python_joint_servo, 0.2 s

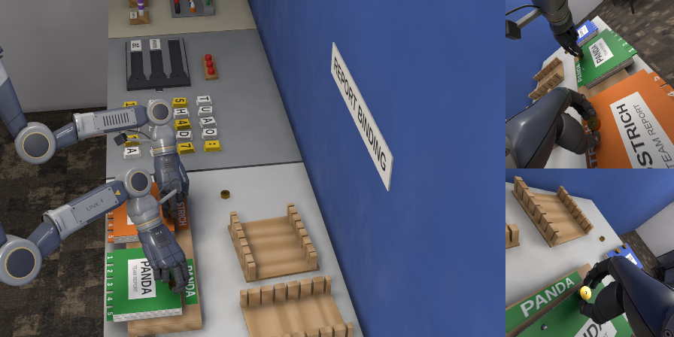R joints 20 29 -59 76 -13 -95 95, 509 -183 935, 0 0 -100, 49 -87 0, 28, tips 15 25 124, 24 68 125, 6 68 125, -10 42 58, -22 41 52. L joints -28 34 46 64 13 -91 -94, 508 80 933, 0 0 -100, -16 99 0, 27, tips 14 -26 124, 24 -68 125, 5 -69 125, -10 -42 57, -22 -41 52. Torso joints 766. Base. Camera 521 -1451 2135, 11 81 -58, 99 -14 0
right.servo_j([0.355, 0.499, -1.030, 1.324, -0.226, -1.660, 1.651])
right.gripper.move(0.028)
right.move_thumb(0.015, 0.025, 0.124)
right.move_index(0.024, 0.068, 0.125)
right.move_middle(0.006, 0.068, 0.125)
right.move_ring(-0.010, 0.042, 0.058)
right.move_little(-0.022, 0.041, 0.052)
left.servo_j([-0.493, 0.593, 0.810, 1.113, 0.231, -1.587, -1.632])
left.gripper.move(0.027)
left.move_thumb(0.014, -0.026, 0.124)
left.move_index(0.024, -0.068, 0.125)
left.move_middle(0.005, -0.069, 0.125)
left.move_ring(-0.010, -0.042, 0.057)
left.move_little(-0.022, -0.041, 0.052)
torso.move(0.766)
base.move(0.000, 0.000, 0.000)

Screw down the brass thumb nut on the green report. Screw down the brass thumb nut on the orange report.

right.servo_j([0.657, 0.378, -1.186, 1.494, -0.242, -1.361, 1.168])
right.gripper.move(0.029)
right.move_thumb(0.015, 0.024, 0.125)
right.move_ring(-0.010, 0.041, 0.063)
right.move_little(-0.021, 0.039, 0.057)
left.servo_j([-0.728, 0.456, 0.959, 1.335, 0.232, -1.347, -1.207])
left.gripper.move(0.028)
left.move_middle(0.006, -0.069, 0.126)
left.move_ring(-0.010, -0.041, 0.062)
left.move_little(-0.021, -0.040, 0.056)
torso.move(0.767)
